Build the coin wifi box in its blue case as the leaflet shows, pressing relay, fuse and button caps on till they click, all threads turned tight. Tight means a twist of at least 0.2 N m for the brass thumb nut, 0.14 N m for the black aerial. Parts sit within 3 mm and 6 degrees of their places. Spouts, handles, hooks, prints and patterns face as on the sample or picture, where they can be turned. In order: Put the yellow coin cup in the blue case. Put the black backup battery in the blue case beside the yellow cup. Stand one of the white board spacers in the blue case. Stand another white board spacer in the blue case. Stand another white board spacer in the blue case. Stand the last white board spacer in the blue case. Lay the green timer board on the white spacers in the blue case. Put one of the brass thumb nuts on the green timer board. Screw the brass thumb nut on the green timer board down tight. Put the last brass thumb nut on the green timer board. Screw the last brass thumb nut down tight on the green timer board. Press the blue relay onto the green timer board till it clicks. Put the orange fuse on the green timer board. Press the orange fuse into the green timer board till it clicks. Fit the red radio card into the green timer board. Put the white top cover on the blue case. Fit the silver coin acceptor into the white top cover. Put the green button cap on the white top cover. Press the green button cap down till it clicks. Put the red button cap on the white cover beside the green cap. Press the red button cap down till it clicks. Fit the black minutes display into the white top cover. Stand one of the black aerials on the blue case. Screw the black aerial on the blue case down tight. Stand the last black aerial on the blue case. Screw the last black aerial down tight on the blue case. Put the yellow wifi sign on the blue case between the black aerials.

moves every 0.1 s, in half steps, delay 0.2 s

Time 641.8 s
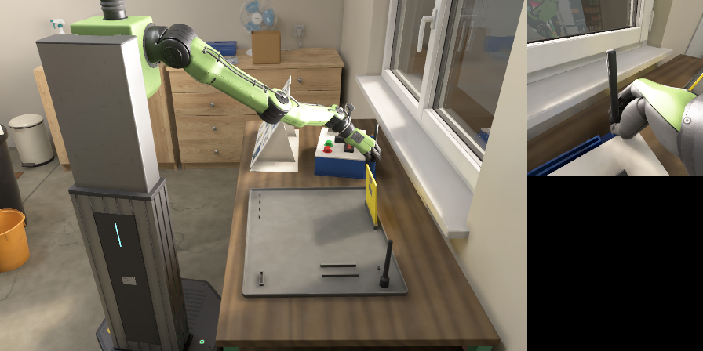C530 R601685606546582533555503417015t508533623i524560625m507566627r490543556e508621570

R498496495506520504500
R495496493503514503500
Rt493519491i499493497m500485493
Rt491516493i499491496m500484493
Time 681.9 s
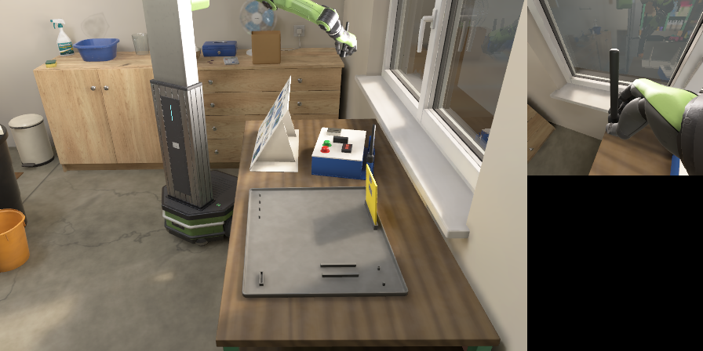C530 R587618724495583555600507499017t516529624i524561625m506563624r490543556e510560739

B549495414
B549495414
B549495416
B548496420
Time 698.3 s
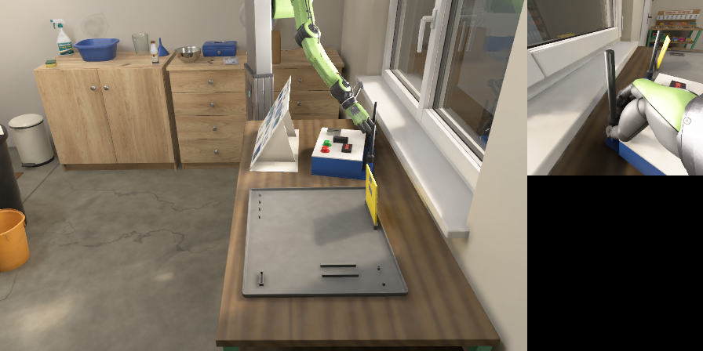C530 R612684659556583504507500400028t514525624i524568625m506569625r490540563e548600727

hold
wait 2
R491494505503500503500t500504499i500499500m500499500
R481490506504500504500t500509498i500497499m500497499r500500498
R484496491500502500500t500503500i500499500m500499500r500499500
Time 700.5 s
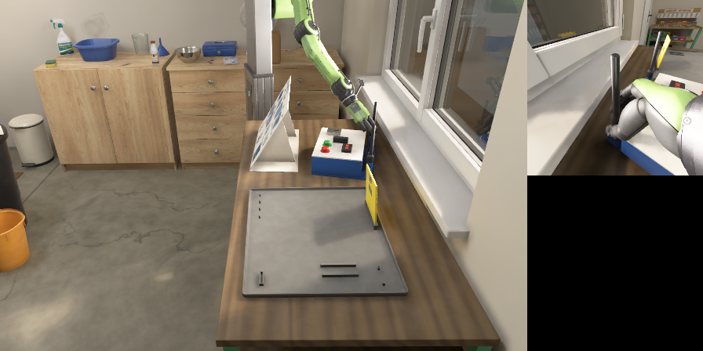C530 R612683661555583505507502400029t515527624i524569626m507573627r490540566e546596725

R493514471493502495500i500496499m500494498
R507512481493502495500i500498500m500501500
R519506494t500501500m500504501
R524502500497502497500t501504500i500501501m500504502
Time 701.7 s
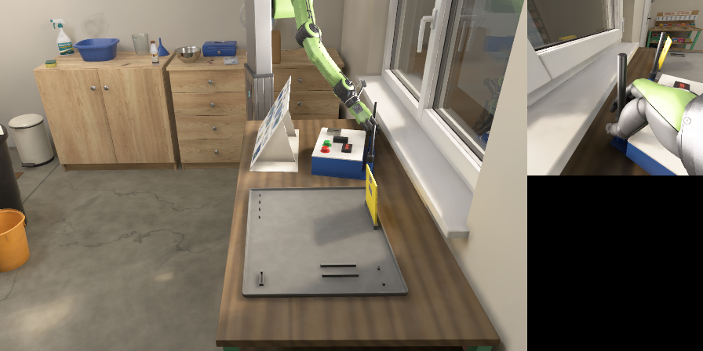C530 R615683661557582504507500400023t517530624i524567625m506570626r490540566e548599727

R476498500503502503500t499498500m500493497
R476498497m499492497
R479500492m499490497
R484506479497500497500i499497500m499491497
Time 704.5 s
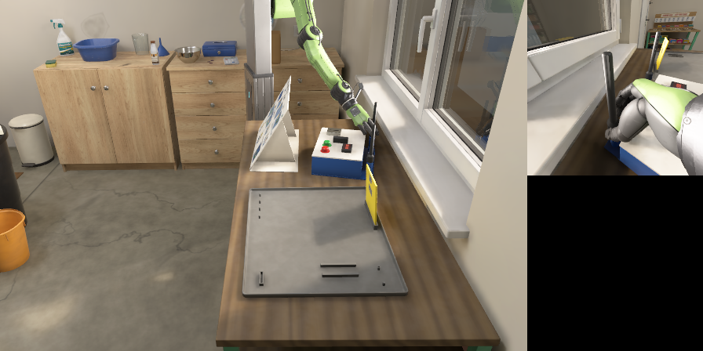C530 R613685657558582501506498400031t513521625i524567625m506567625r490540566e551603729

R501488531505496503500t501503500
R491492526505498503500t500499500
R484498512504500504500t499497500
R480498502503500503500
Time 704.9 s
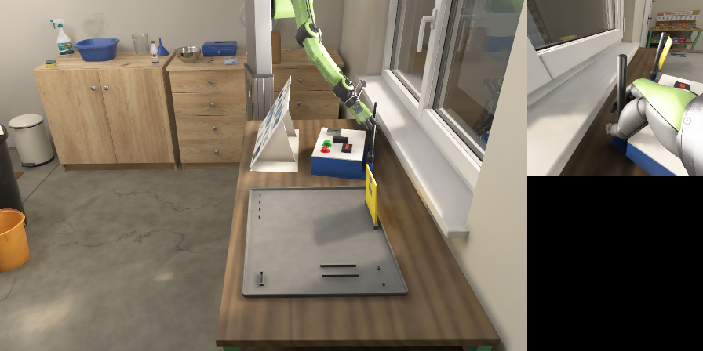C530 R615683661557582504507500400024t516529624i524567625m506570626r490540566e548599727

R477500499503500503500t499496500i500502500m500495497
R485504492500500500500
R495508486497500497500m499493496
R499508490
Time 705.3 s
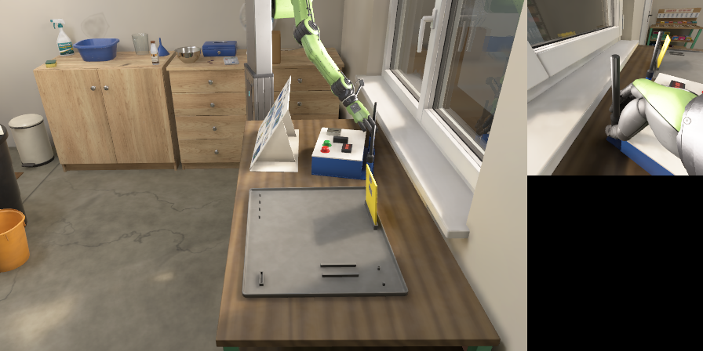C530 R612683661555583505507501400030t515526624i524569625m507573626r490540566e546596725

Rm500499500
R501502499m500502501
Rm500502502
hold
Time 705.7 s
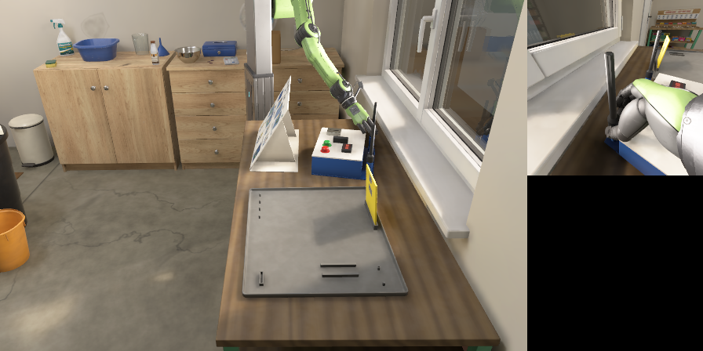C530 R612684660556583504507500400029t515524624i524569625m506567624r490540566e547599726

hold
hold
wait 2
R491492505503500503500t500502500m500499500r500500499
R483490507504500504500t500507499i499498500m500497499r500500497
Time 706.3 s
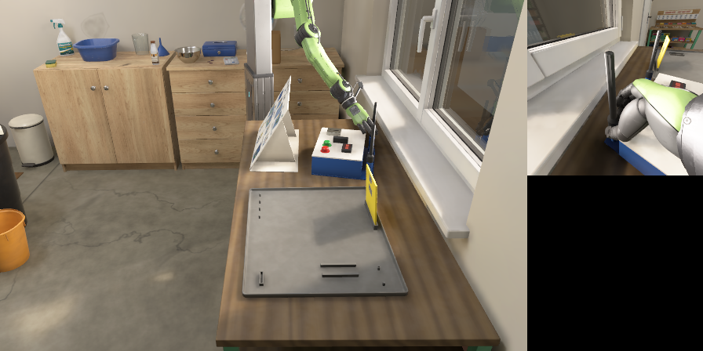C530 R612684659556583504507500400029t515524624i524569625m506569625r490540566e548600727

R484498491500502500500t500502500i499500500m500499500r500500499
R494510476496502496500t500504499i500497500m500497499r500500499
R507512481495502494500t500504499i500497499m500497499r500500497
R517506493
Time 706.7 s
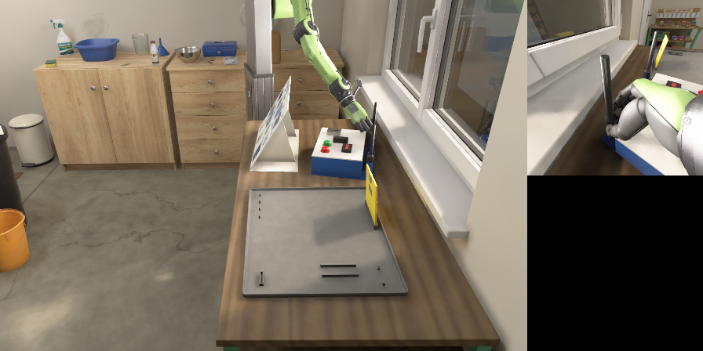C530 R610683659555583505507501400024t515528624i523568625m506567625r490540564e546597725

R524504500496502498500r500500497
R528504499t503509499r500500497
R528504499
R523500501497500500500r500501498
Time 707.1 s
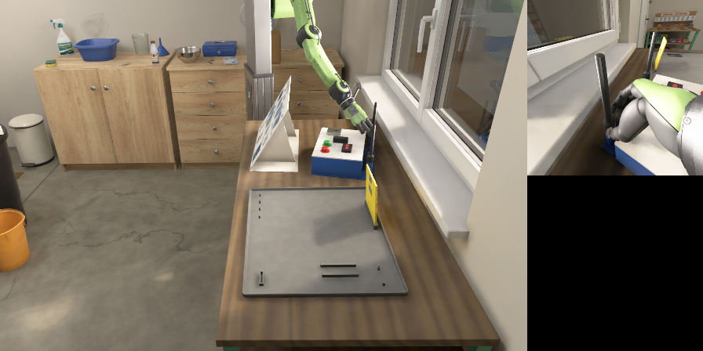C530 R611684658558582502506498400026t512523624i523565624m506564624r490540561e550602728

R513494515501498501500r500501498
R500488530505498503500t500498500i500502501m500503501r500499506
R489490526505498503500
R484496512504498504500
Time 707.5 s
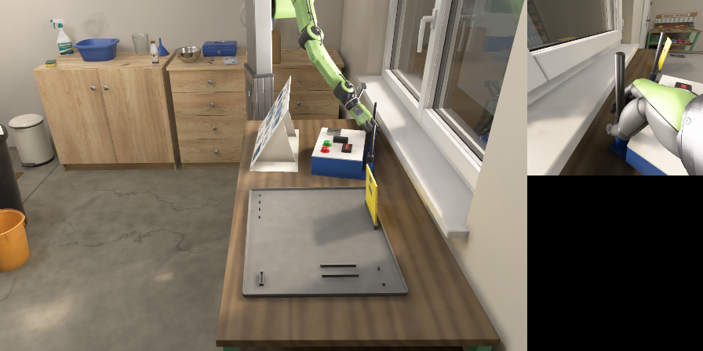C530 R616684659557582502506498400019t516531623i523565624m506564624r490541559e550602728

R481498503t500498501r500500503
R479498500503500503500m500493498
R476498497m500491497
R478498493i500499500m499490497
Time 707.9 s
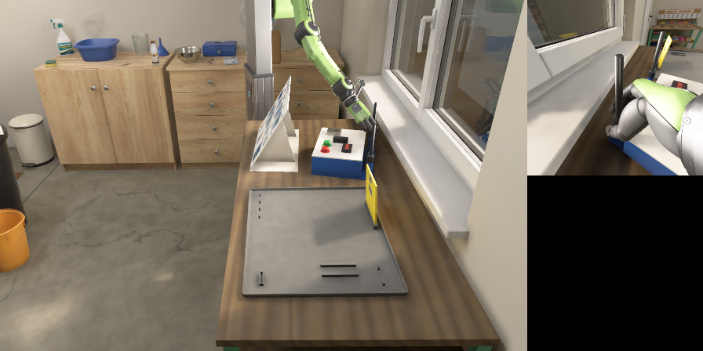C530 R614683662555583505508501400029t515526624i523567625m507574627r490540565e546596725

R486506481497502497500m499491498
R493514471493502495500i500497500m499494499
R507514481493502495500i500499500m500501501
R517506493m500504501
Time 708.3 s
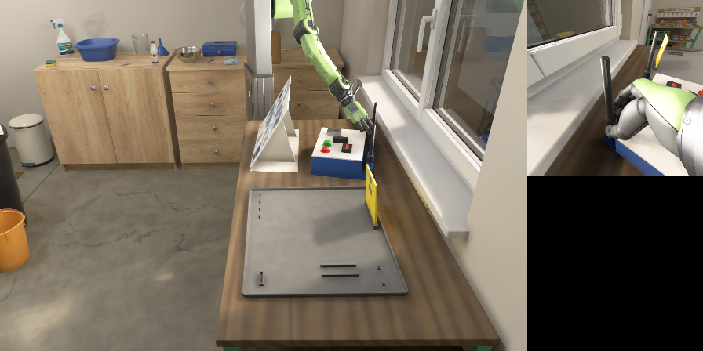C530 R610683659555583505507501400025t515526625i524568625m506565624r490540566e546597725

R524500500497502497500t501504499
R525502501497502497500t502507499
R524500500t503508499
R520496504t503509499
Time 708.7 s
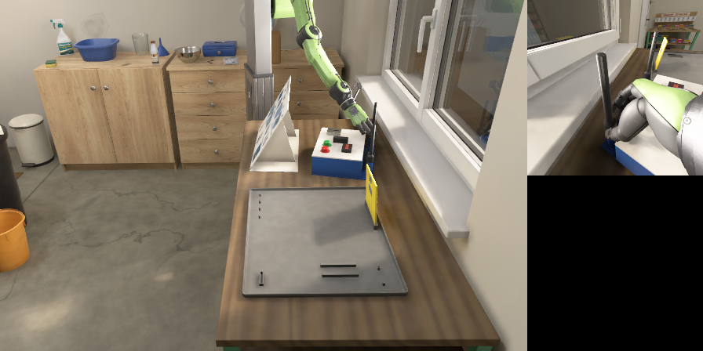C530 R612685657558582502506498400031t513521625i524567625m506567625r490540566e550602729

R513490518501498501500t503509499
R501488531505496503500
R490490525507498505500t500499500
R484496512t499497500
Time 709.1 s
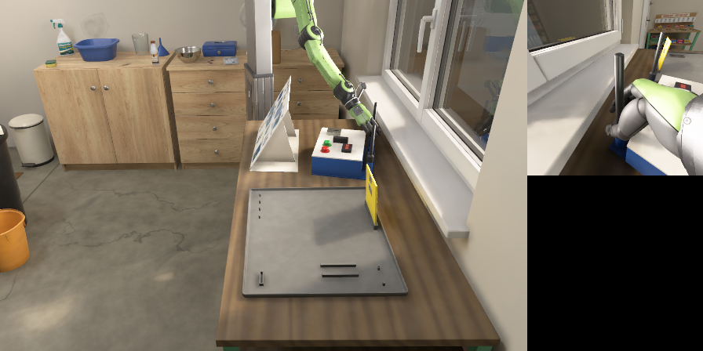C530 R616684659558582502506498400023t516529624i524567625m506567625r490540566e550602728

R480500502503500503500t499496501
R476500500503500503500m500493498
R475498499t499499500m500492497
R478500493m500490497
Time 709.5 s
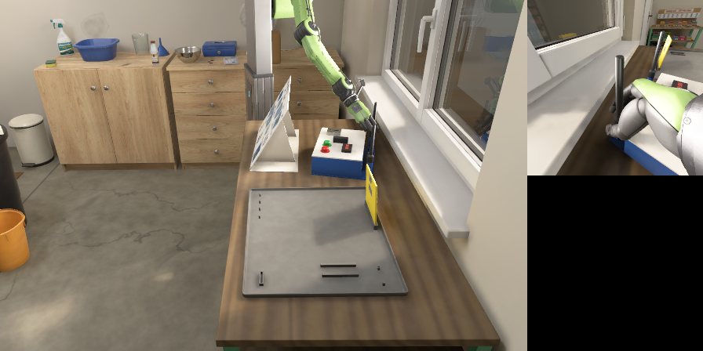C530 R614683662556583505507501400027t516527624i524567625m507573627r490540566e546596725

R487506479497502497500
R495514470493502495500m499494498
R507512481493502495500m500501500
R516506494m500503501
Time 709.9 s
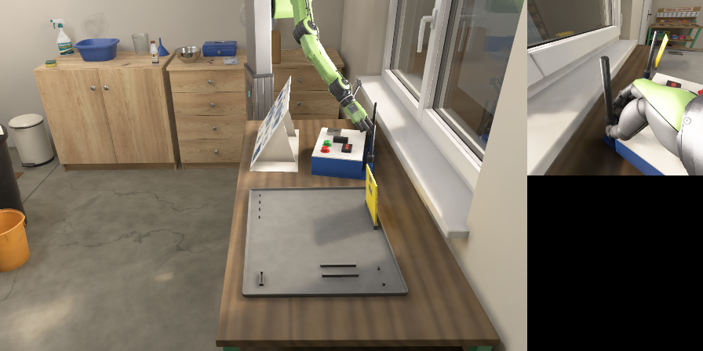C530 R610683659555583505507502400024t515526624i524568626m507565624r490540566e546597725

R523502498496502498500m500504502
R527502500t503506500
R525500501t504508500
R521498505499500499500t504510499
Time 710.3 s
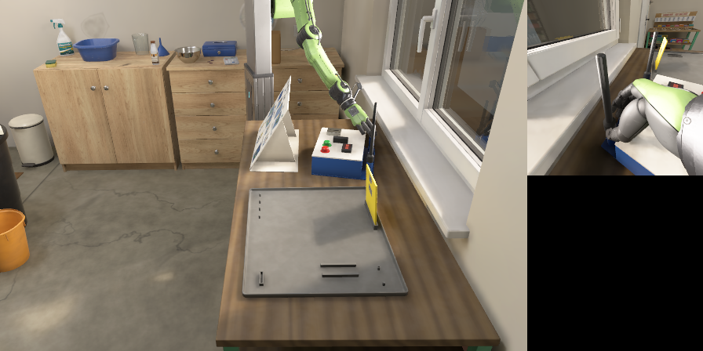C530 R611685657557582502506498400031t512521625i524567625m506566625r490540566e550602728

R512492516503498500500t503509499
R501488531505498503500t500503500
R490490528504498504500t499498500
R484496512504498504500
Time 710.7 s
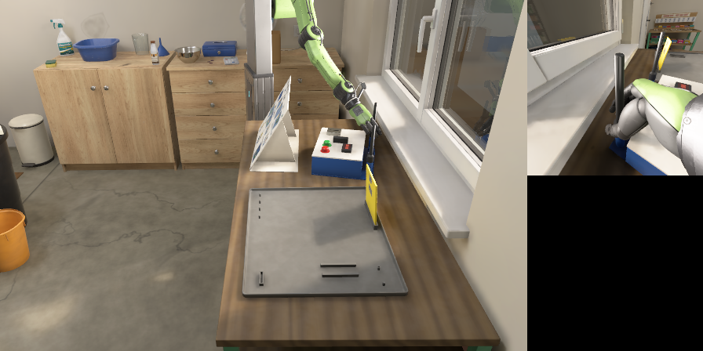C530 R616684659558582502506498400023t516529624i524567625m506567626r490540566e550602728

R480498502t499497500m500495498
R477498499503500503500
R476498497m499491497
R478500493m499490496
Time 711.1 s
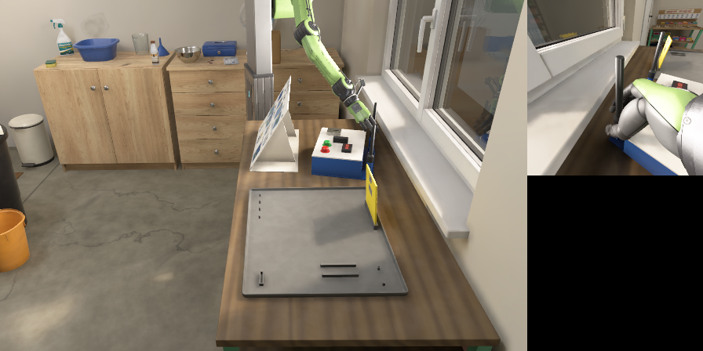C530 R614683662555583505508501400028t516527624i524567625m507574627r490540566e546596725

R486506481497502497500m499491497
R495514470495502494500m500494498
R507512481495502494500m500501501
R516506494m500504502
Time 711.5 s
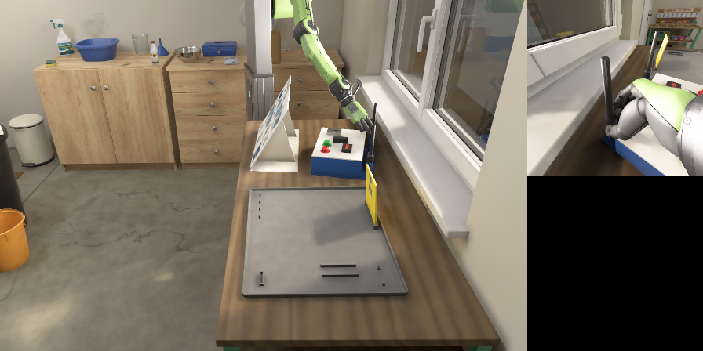C530 R610683659555583505507501400024t515526624i524568626m506564624r490540566e546597725

R523502498496502498500t501504500
R527502500496502498500t502506500
R525500501t503508499
R520496504t503509499
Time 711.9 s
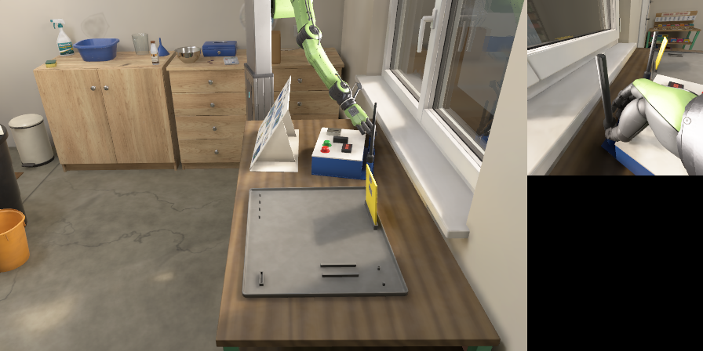C530 R611685657558582502506498400031t513521625i524567625m506566625r490540566e550602729

R510490518501498501500t502508499
R500488533505496503500t500503500
R490492528505498503500t499498500
R484498512505500503500
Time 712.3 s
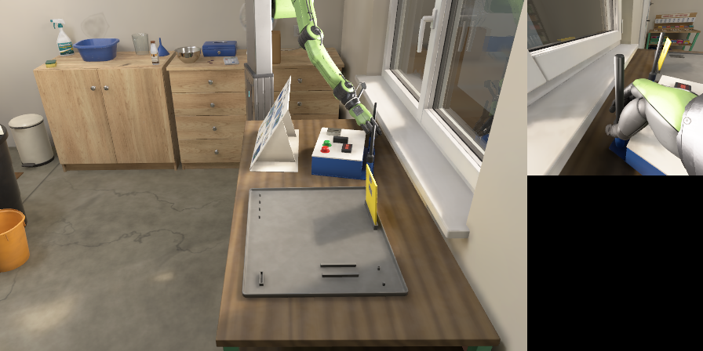C530 R616684659557582502506498400023t516529624i524567625m506567626r490540566e550601728

R480500502m500495498
R479500497503500503500t500497500i500502500m500495497
R485502492500500500500m500493497
R494508487497500497500m499493497
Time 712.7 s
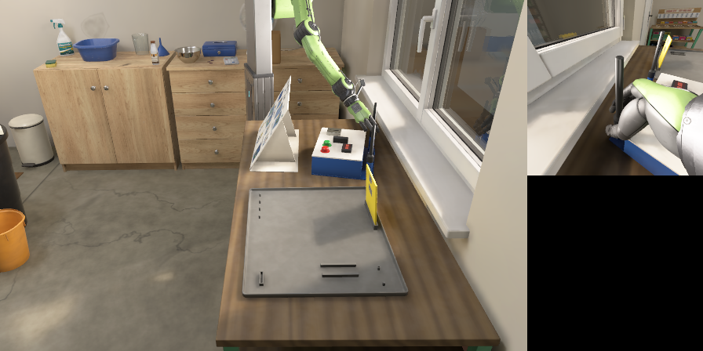C530 R614683662556583505507501400028t515527624i524567625m507574627r490540566e546596725

R499510490m499494498
Rm500499500
R501500499m500502501
Rm500503501
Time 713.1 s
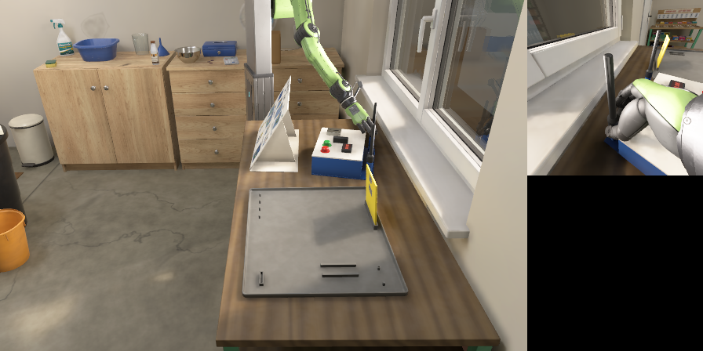C530 R612684660556582505508500400028t515525624i524569626m506567624r490540566e547599727

hold
hold
hold
hold
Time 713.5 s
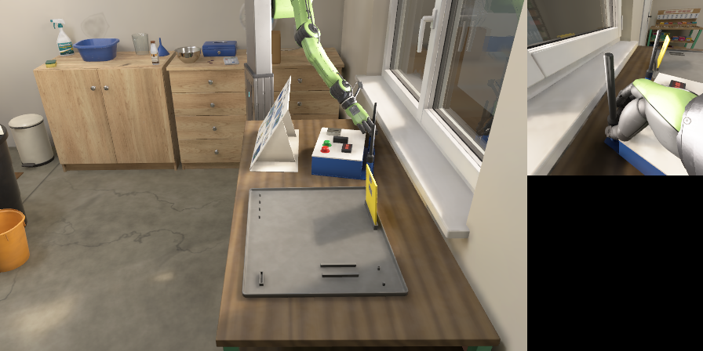C530 R612684660556582504507500400029t515525624i524569626m506569625r490540566e548600727

hold
R491494505501500501500t500501500i500499500
R484490506504500504500t500505499i500497499m500498499r500501499
R485498489500502500500t500502500i500498500m500498500r500501500
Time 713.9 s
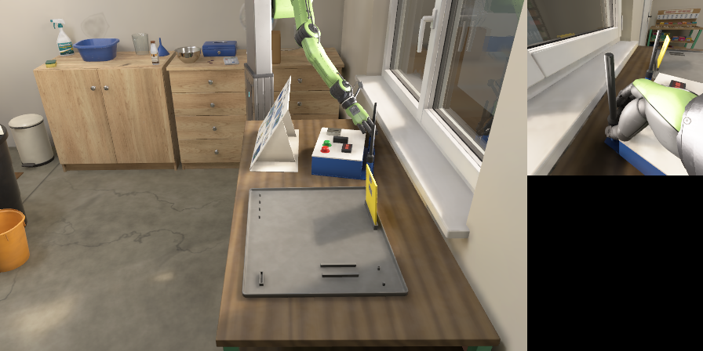C530 R612684660556583505507500400029t515525624i524569626m506569625r490540566e548600727

R494510476496502496500t500503499i500498499m500499500r500500499
R507514481493502495500t500505499i500497500m500498500r500500497
R519506494t500501500i500501500m500500501r500499500
R524502500496502498500r500500501
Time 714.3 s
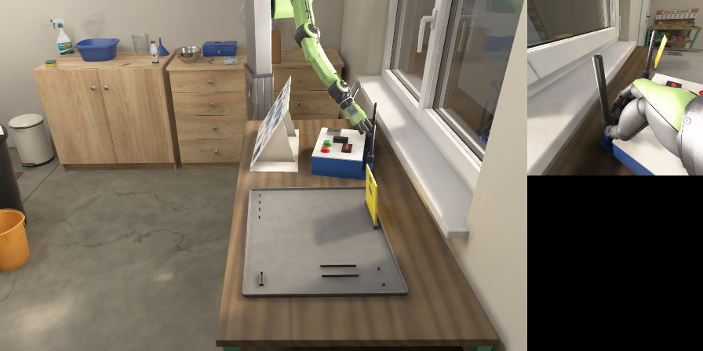C530 R610685657557582504507500400028t515524624i524566625m506568625r490540566e548600727

R528504499t503505500
R526502499t504507500
R520498504t503509499
R510490518501498501500t502508499
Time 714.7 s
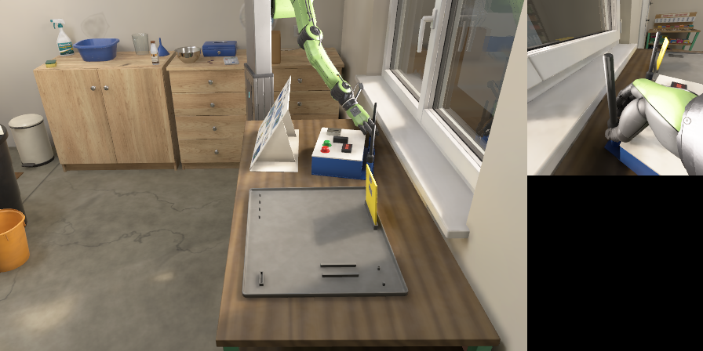C530 R614685657558582501506498400031t514521625i524568625m506568626r490540566e551603729

R501488531505496503500
R491490526505498503500t500499500
R484496512505500503500t499497500
R480500502503500503500m500496498
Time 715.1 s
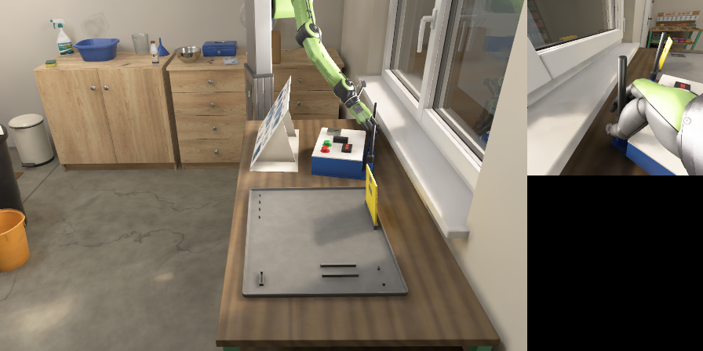C530 R615683661557582504507500400024t516530624i524568625m506569626r490540566e549600727

R477500499503500503500m500493497
R476498497m499492497
R478498493m499490497
R487506479497502497500i500499500m499491497
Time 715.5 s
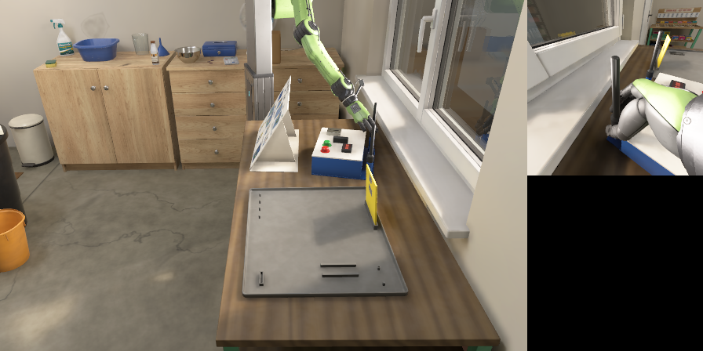C530 R612683661555583506507502400028t515527624i524568625m507573627r490540566e546596725

R495514470493502495500i500498500
R507514481493502495500i500499500m500502500
R516506494t500501500m500504502
R523502498496502498500t501505500
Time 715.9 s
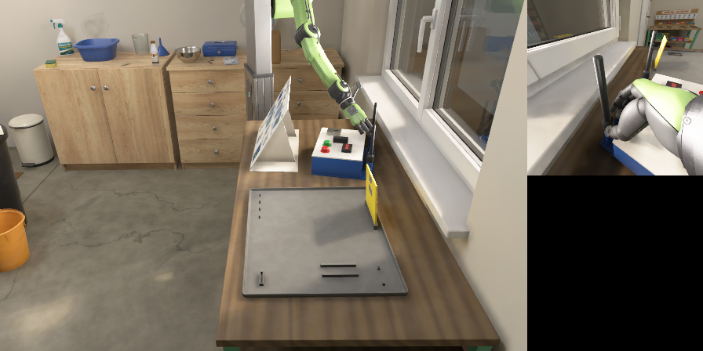C530 R610685657557582503507500400027t515523624i524567625m506563623r490540566e548600727

R527502500t502506500
R525502501t503508499
R522496504499500499500t503510499
R510490518501498501500t502509499
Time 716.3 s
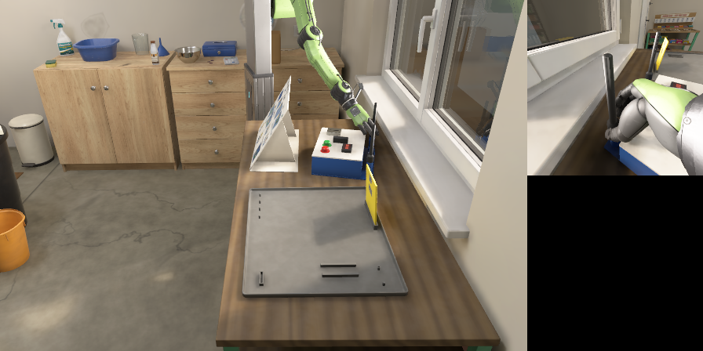C530 R614685657558582501506497400031t513521625i524567625m506567625r490540566e551603729

R501488531505496503500t500503500
R489492526505498503500t499498500
R484496512505500503500
R480498502
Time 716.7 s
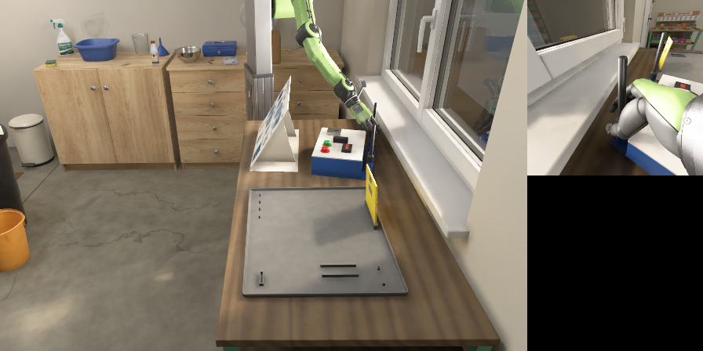C530 R615683661557582504507500400023t516530624i524567625m506569626r490540566e549599727

R477498499503500503500m500493497
R473498497t500499500m499491497
R476500492m499490497
R487506479497502497500m499491497
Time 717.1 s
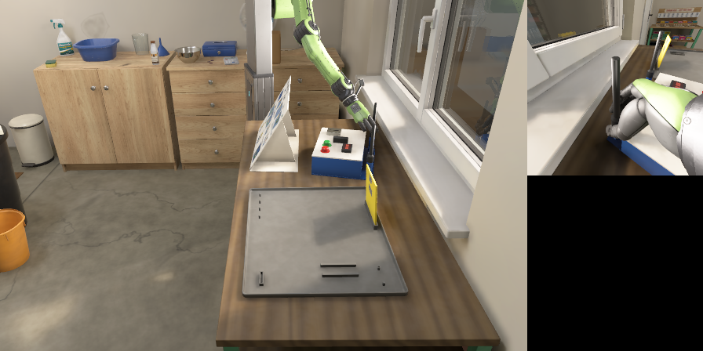C530 R612683661555583506508502400028t515527624i524567625m507573627r490540566e546596725

R496514471493502495500
R507512481493502495500m500502501
R516506494m500504502
R523502498496502498500t501505500
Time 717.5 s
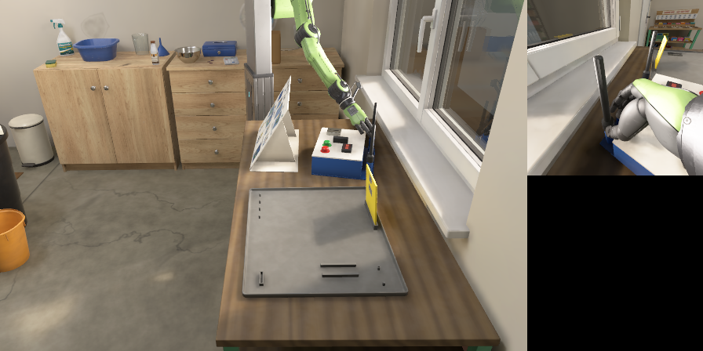C530 R610685657557582503507500400027t514523624i524567625m506563624r490540566e548600727

R527502500t503506500
R527500500499502499500t505508500
R524496506t506510499
R513492518501498501500t504510499
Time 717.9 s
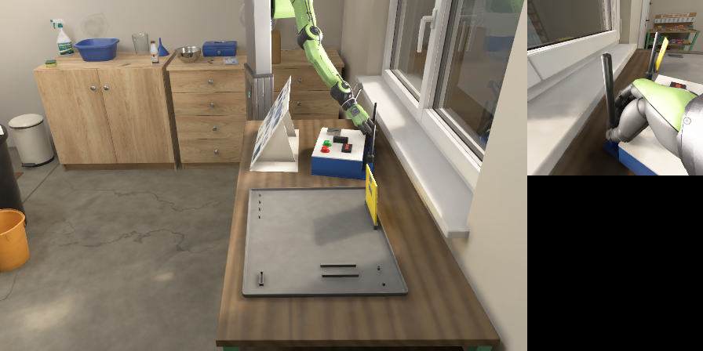C530 R613685657558582501506497400032t512520625i524567625m506567625r490540566e551603729

R501488531505496503500t501505499
R489490526505498503500t499499500
R484496512504500504500t498496500
R480498502503500503500m500496498
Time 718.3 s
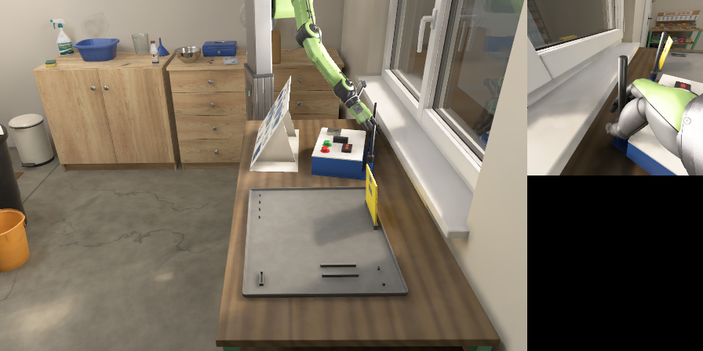C530 R616683661557582504507500400023t517530624i524567625m506569626r490540566e549600727

R476500497t499496500i500502500m500495497
R484504491500500500500m500494497
R492508485497500497500m499493497
R502508490m499495498
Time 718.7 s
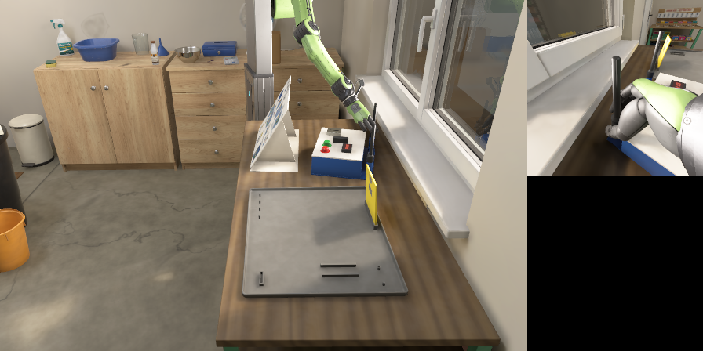C530 R612683661555583505507502400030t515526624i524568625m507573626r490540566e546596725

R504504496m500499500
Rm500502501
hold
hold
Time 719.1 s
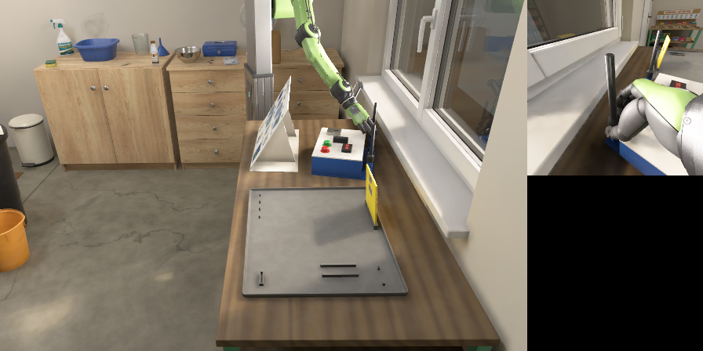C530 R612685659556583504507500400028t515525624i524569625m506567624r490540566e548600727

hold
hold
hold
R500500500493496507500t500499500m500501500
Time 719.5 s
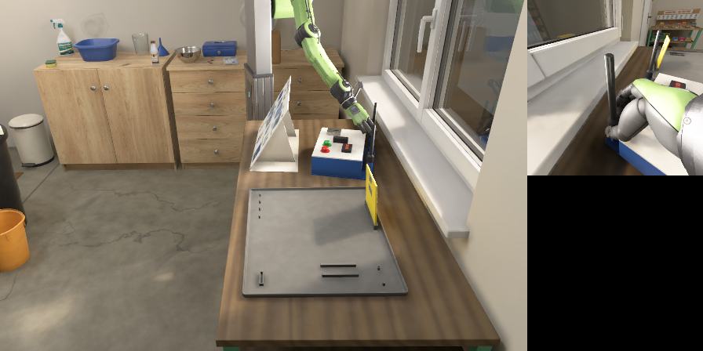C530 R612684659556582504507500400029t515525624i524569625m506569625r490540566e548600727

R501502501488492513500t500504500i500496500m500497500
R501502501485490516500i500495500m500496500
R501502501485490516500t500504500i500495500
R501500501491492511500t500504500i500495500m500496500
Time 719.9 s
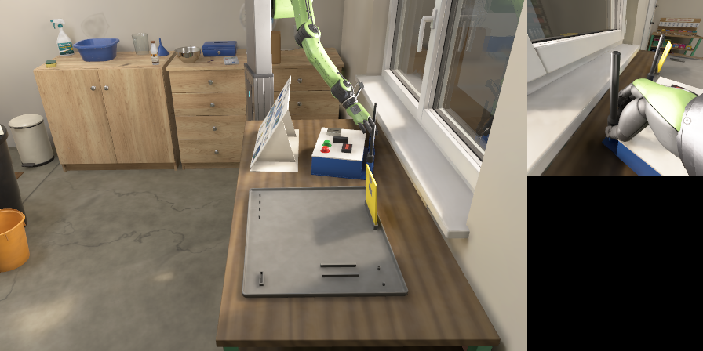C530 R612685659551586501511495401026t515526624i524567625m506568625r490540566e548600727

Rt500499500i500495500m500496500
R500500500500500500500i500499500m500496500
R500500500500502500500t500506499i499497499m500498499
R500500503500508500500t501519494i498492497m500494497r500500498
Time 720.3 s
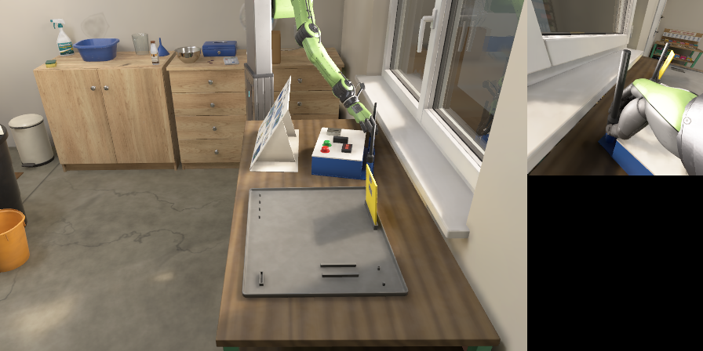C530 R612685659546589499516490402021t515527624i524563626m506564625r490540566e548599727

R500500503500514500500t503530489i498487495m500489494r500500497
R500500503499518499500t503530488i498485494m499487494
R499500501499518499500m499486494r500500497
R499498501499518499500i497485495r500500497
